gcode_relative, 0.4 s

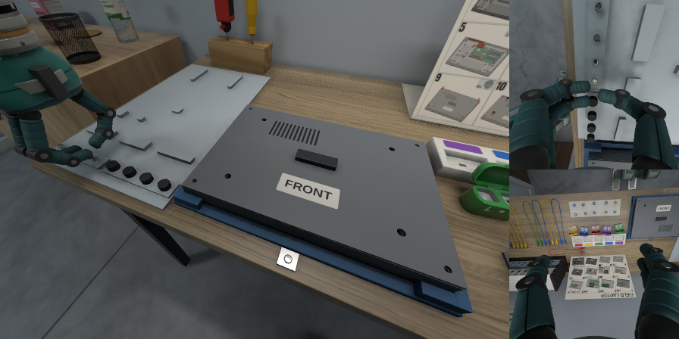R 398 -388 484, 0 0 -100, 0 100 0, 126, tips 0 -75 146, 12 74 147, -12 74 147. L 288 359 26, -3 1 -100, 100 0 -3, 9, tips 0 13 129, 12 -12 130, -12 -12 130. Base. Head 22 49. Camera 179 29 237, 61 24 -75, 37 -93 0

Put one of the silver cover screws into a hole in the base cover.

T2 G91 G1 X-1.1 Y1.6 Z-17.0 A-0.2 B0.5 C0.0 S8.9
